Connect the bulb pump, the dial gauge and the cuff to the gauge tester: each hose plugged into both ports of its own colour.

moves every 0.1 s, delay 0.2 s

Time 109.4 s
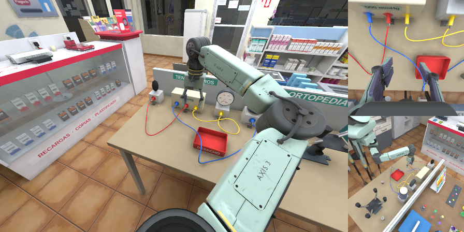C540 R523588379500600500594500466064e565550302

done
